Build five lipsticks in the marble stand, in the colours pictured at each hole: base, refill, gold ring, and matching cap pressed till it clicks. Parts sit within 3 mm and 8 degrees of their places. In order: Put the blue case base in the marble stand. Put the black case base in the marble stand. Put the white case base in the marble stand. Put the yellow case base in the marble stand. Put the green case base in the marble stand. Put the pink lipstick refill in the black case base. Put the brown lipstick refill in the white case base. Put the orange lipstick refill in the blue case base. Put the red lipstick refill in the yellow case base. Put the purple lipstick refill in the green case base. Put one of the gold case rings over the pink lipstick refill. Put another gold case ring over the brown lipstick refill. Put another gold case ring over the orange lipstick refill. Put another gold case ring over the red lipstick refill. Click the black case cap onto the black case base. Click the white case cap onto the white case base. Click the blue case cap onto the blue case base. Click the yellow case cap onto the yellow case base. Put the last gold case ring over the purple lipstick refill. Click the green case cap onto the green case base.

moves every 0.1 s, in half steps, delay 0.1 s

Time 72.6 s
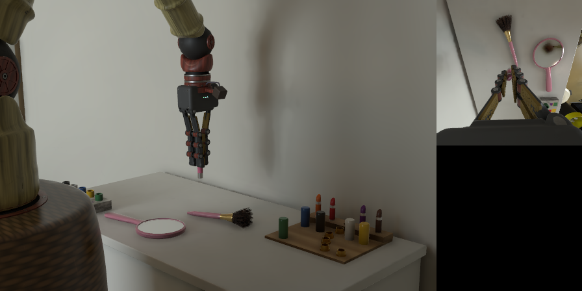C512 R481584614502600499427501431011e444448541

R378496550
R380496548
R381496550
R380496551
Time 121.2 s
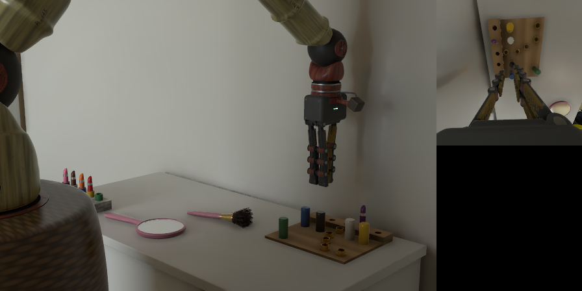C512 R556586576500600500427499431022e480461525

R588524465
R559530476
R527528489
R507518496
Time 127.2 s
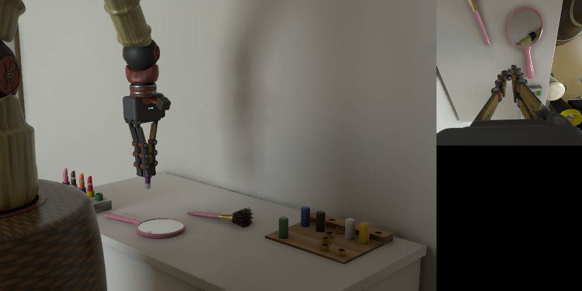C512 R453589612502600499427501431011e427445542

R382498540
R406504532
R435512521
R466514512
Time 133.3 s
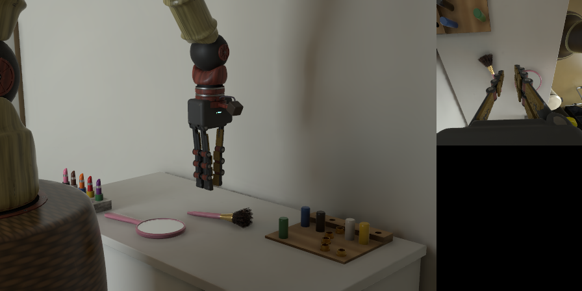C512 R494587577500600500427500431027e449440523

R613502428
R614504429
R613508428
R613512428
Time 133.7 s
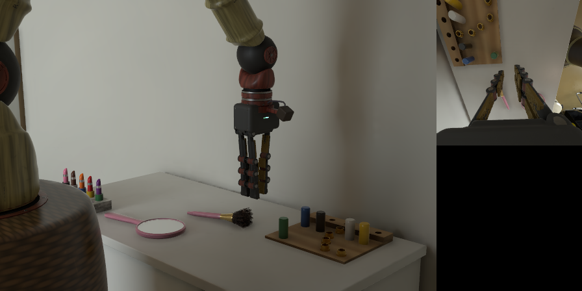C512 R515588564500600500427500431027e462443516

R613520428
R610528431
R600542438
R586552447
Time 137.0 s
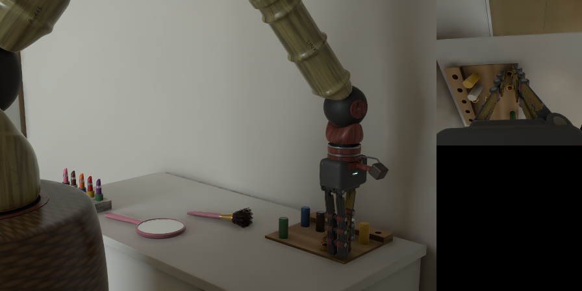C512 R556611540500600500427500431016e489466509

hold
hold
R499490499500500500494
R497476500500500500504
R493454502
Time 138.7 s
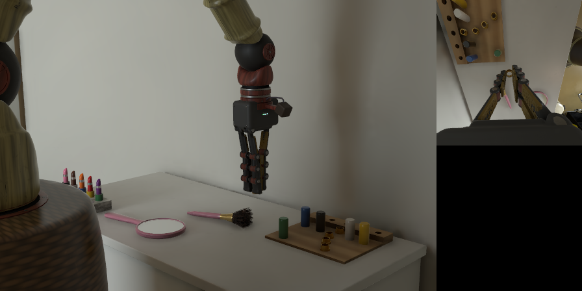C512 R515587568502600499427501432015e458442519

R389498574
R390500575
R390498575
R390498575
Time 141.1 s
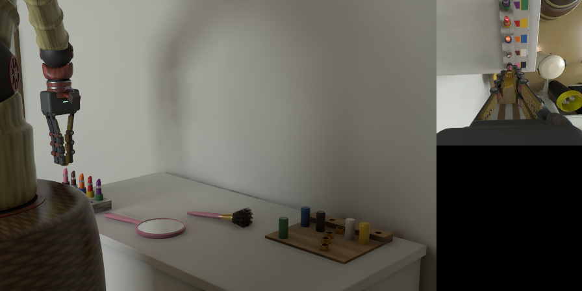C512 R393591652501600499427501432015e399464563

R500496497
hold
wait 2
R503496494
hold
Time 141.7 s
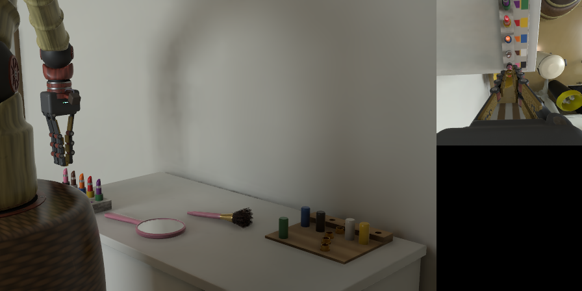C512 R393591652501600500427501432015e399464563

hold
R500494497
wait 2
R500500497
R500504497
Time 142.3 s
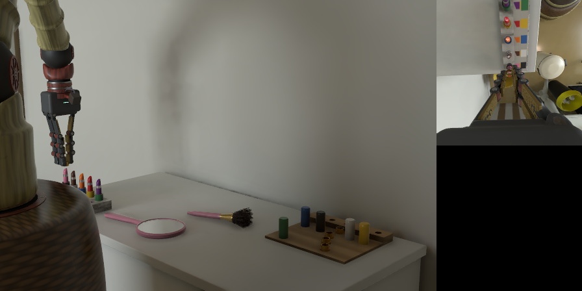C512 R393591652501600500427501432015e399464563

R500506497
R500506497
R501506496
R501508496
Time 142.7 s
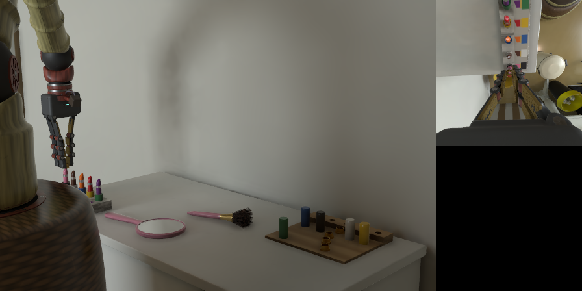C512 R393593652501600500427501432015e399465564

R500508497
R498508496
R498506496
R501506496
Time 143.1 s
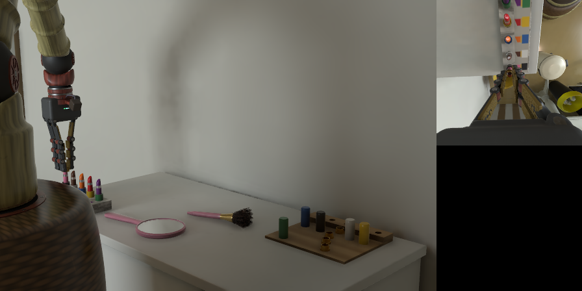C512 R393595652501600500427501432015e399466564

R500506497
R500506497
R500506497
R500506497
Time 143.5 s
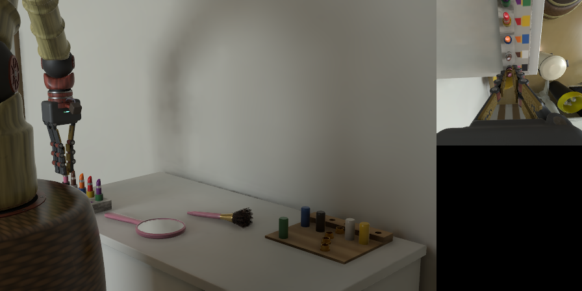C512 R393597652501600500427501432015e399468565

R500506497
R500506497
R500508497
R500508497
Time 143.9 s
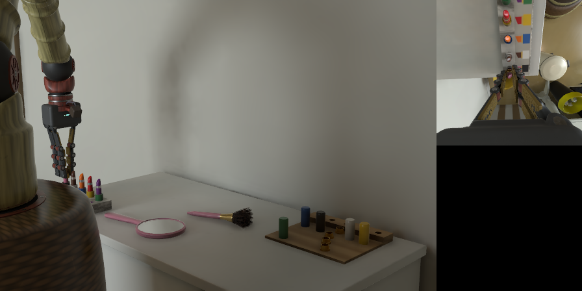C512 R393599652501600500427501432015e399469566

R501506496
R500504497
R500502497
hold
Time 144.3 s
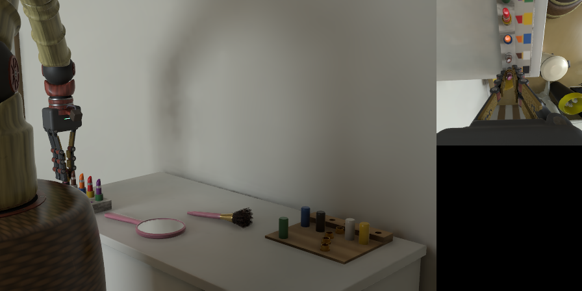C512 R393602652501600500427501432015e399470566

hold
hold
R500496497500500500511
hold
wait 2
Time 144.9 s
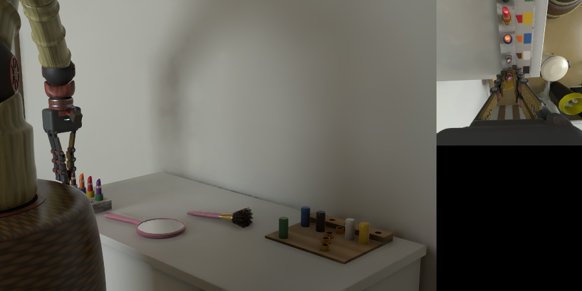C512 R393602652501600500427500432015e399471567

hold
hold
hold
hold
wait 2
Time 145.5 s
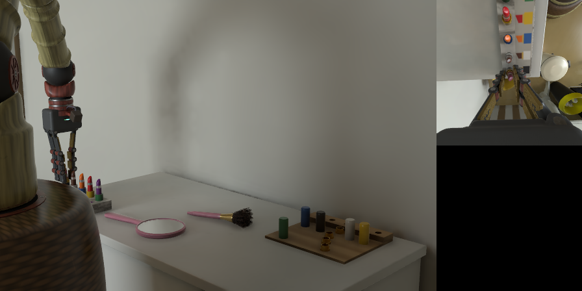C512 R393602652501600500427500432023e399471566

R500490497
R500476497
R500456497
R500436494
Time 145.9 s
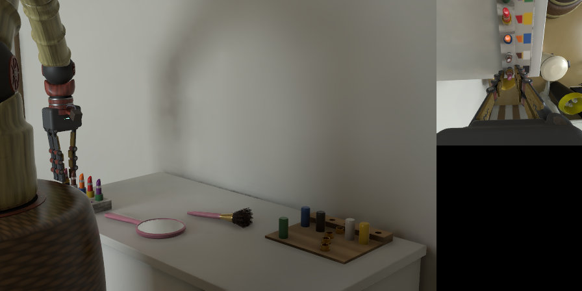C512 R393601652501600500427500432026e399469566

R507432490
R524444481
R549466466
R574486449
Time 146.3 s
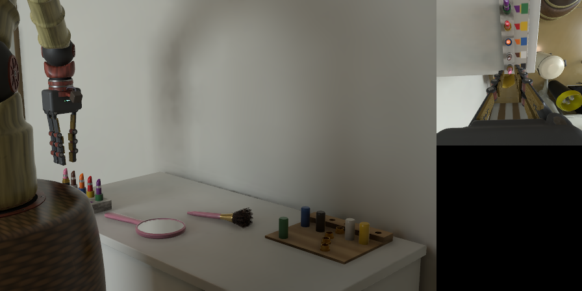C512 R395589650501600500427501432026e401461561

R593494434
R606496426500502500500
R610496422
R610496422
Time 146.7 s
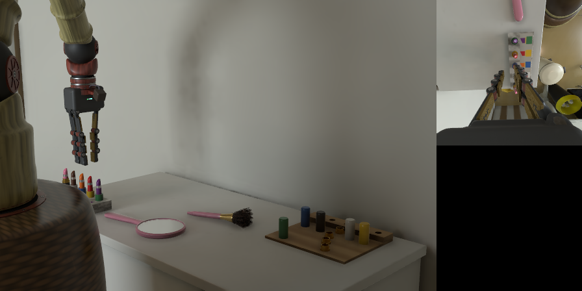C512 R414587638500600500427500432026e410453554

R610496422499502499500
R610496422
R610496422499502499500
R611496424
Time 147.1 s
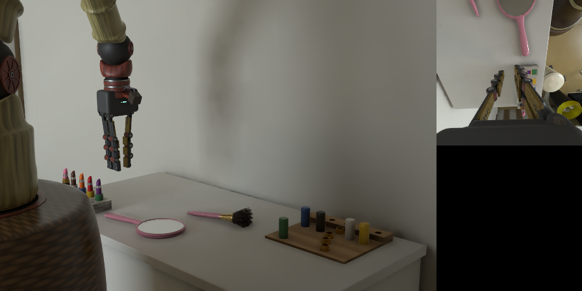C512 R437587622500600500426500433026e422446545

R611498424500502497500
R611498424
R610496422499502499500
R610496422499502499500
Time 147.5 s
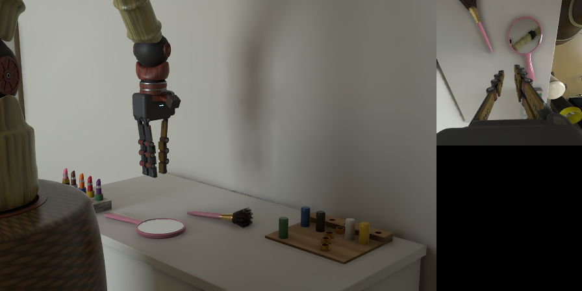C512 R461587606500600501425501434026e433443537

R611496424499502499500
R611496424
R611496424499502499500
R611498424
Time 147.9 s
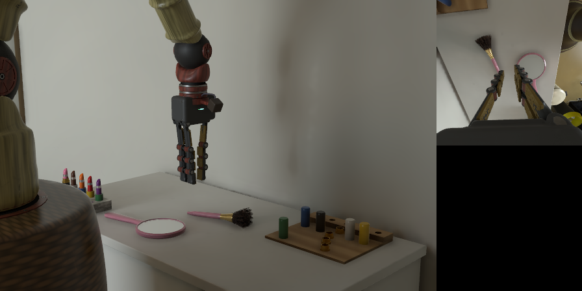C512 R482587592500600500424500435026e445442529

R613500422500502497500
R613502422
R611504424
R613508425497502497500
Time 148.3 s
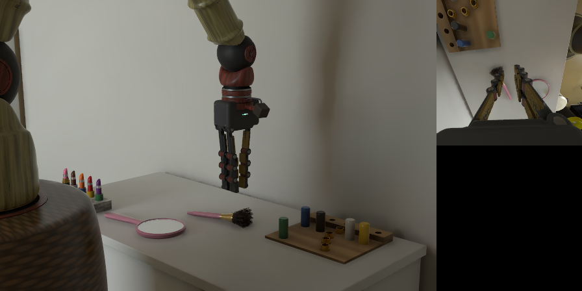C512 R508588574500600501423500436026e457443521

R613514425
R610522425
R604532428500502497500
R596544434
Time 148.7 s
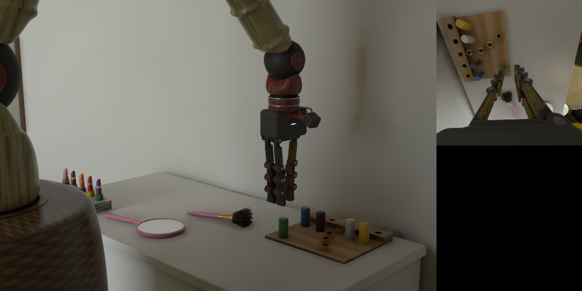C512 R531591558500600500423500436026e470448515

R575552447
R549554466
R524546484
R508530494
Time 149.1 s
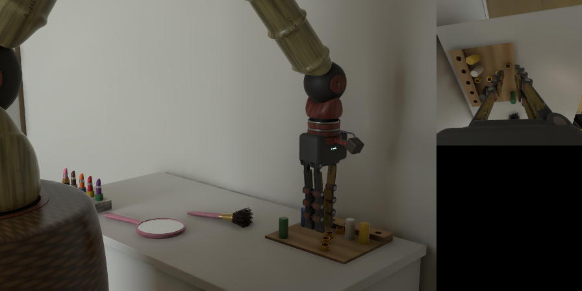C512 R547600548500600500422500437026e482458512

R501514499
hold
hold
R499498501
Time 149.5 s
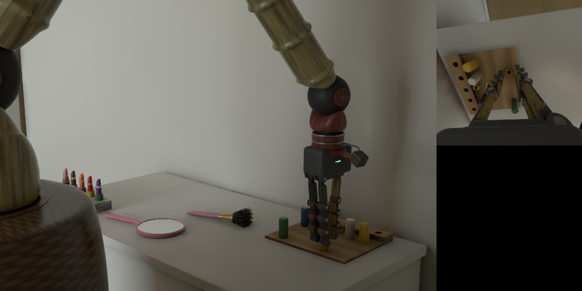C512 R549607546501600500422501437026e484461512

hold
R497500500
R497502500
R497508500
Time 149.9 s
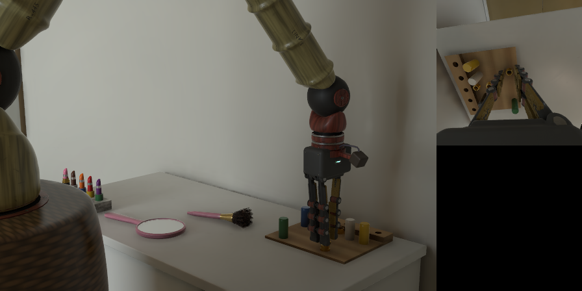C512 R549607546501600500422501437026e484462512

R497514500
R497516500
R500510500
R500502500
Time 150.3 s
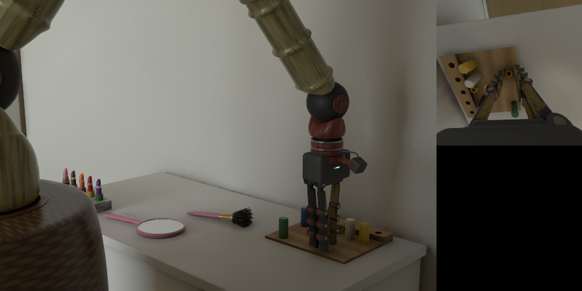C512 R549610547501600500422500437026e485464513

hold
hold
hold
hold
hold
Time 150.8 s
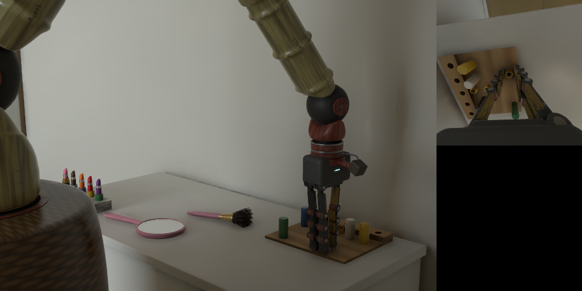C512 R549611547501600500422501437026e485464513

hold
R497496500
R496498502
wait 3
R499496499500500500484
hold
hold
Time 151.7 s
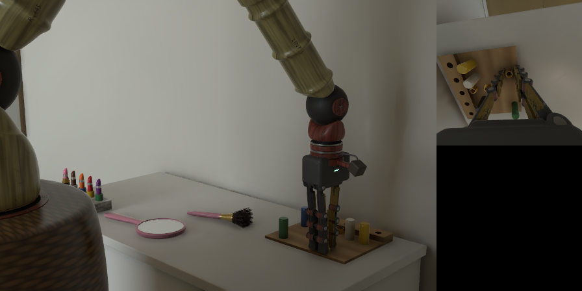C512 R549611547501600500422501437026e485464513

hold
hold
hold
hold
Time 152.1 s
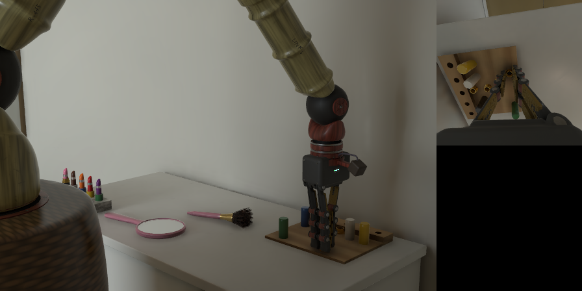C512 R549611547501600500422501437015e485464513

hold
R499490499500500500495
R497478500
R494454503
R485424507
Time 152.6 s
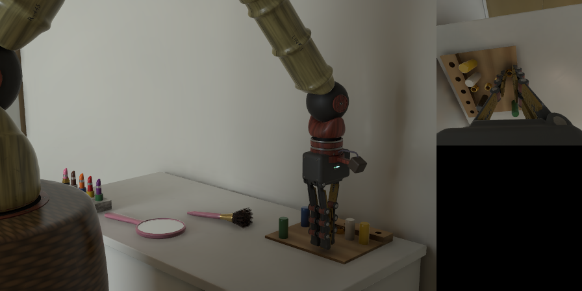C512 R549609547501600500422501437014e485463513

R469408518
R448408531
R425428547
R404454563
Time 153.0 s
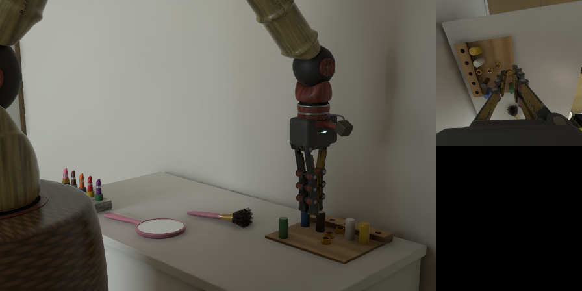C512 R541591552502600500422501437014e476451512

R390478572
R385492575
R382496575
R382498575
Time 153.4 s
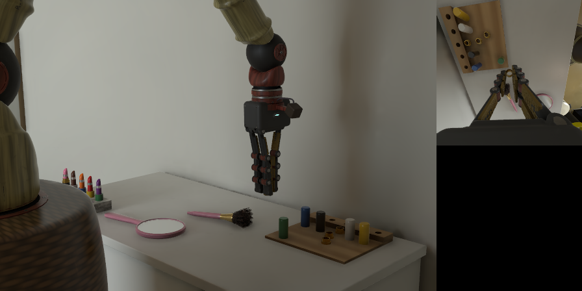C512 R518587567502600499422501437014e462444517

R383498574
R383498574
R385498575
R385498575
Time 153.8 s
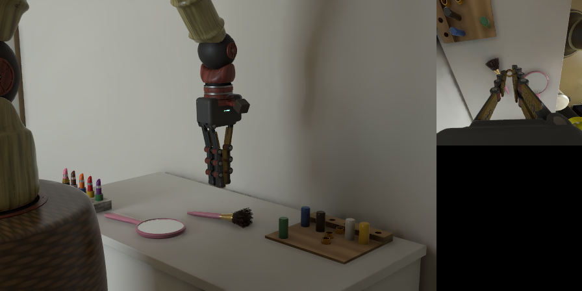C512 R497587581502600499422501437014e450441525

R385498575
R383498574
R383498574
R383498574
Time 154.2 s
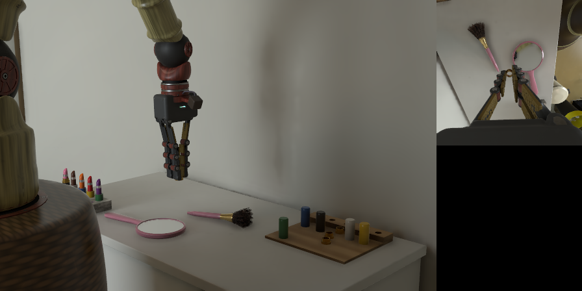C512 R469587599502600499422501437014e438441533

R385498575
R385498575
R383498577
R383498574
